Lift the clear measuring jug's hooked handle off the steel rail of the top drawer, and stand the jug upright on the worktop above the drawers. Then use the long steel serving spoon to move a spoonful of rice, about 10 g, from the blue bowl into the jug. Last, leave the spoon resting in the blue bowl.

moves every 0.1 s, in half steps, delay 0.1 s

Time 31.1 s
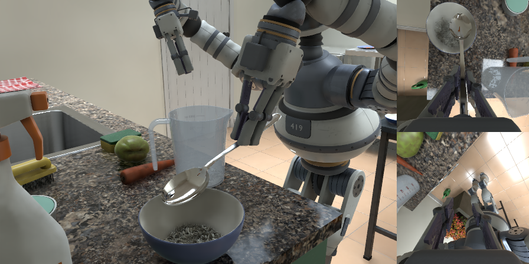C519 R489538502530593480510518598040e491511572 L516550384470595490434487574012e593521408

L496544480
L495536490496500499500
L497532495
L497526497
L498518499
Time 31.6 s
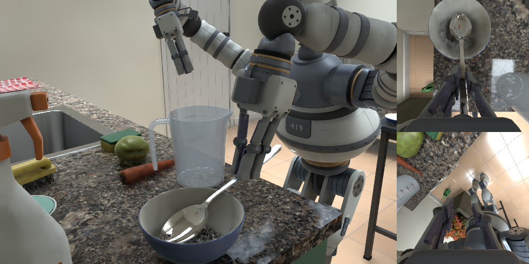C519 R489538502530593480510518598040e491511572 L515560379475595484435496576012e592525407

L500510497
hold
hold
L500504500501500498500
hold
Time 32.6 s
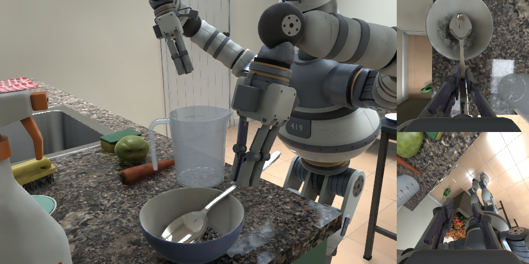C519 R489538502530593480510518598040e491511572 L515563378474595484435495576012e592526406

hold
hold
hold
hold
L500494500
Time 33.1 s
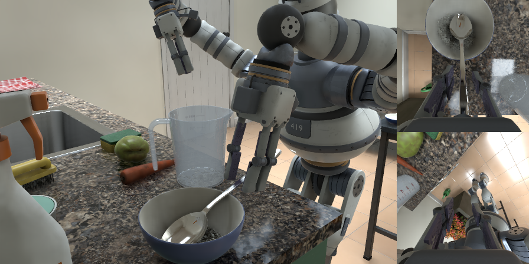C519 R489538502530593480510518598040e491511572 L515564378475596484435495576040e592526406

L502486501
L506472502
L512456508e505486504
L519446511e510482503
L531446519
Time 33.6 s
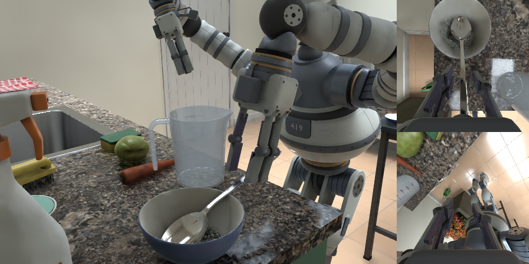C519 R489538502530593480510518598040e491511572 L516560379475596485435495576040e592524407

L545446528
L557452535
L558456537
L550466530
L537478521
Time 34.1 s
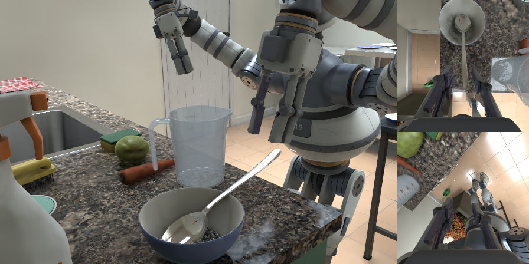C519 R489538502531593480510518598040e491511572 L527546386475595484435496576040e602518407

L519488511
hold
hold
hold
hold
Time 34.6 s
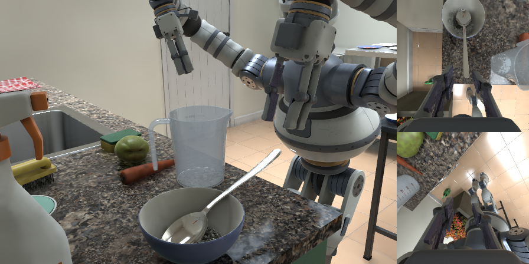C519 R489538502531593480510518598040e491511572 L532542389475596484435495576040e607517407

hold
hold
hold
hold
hold
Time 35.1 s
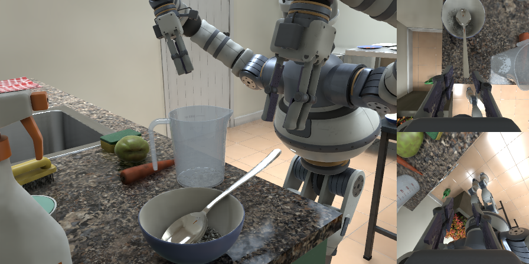C519 R489538502530593480510518598040e491511572 L532542389475596485435495576040e606517407

hold
hold
hold
hold
hold
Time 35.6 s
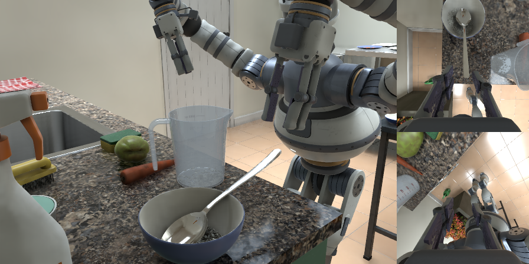C519 R489538502530593480510518598040e491511572 L532542389475596485435495576040e606517407

done
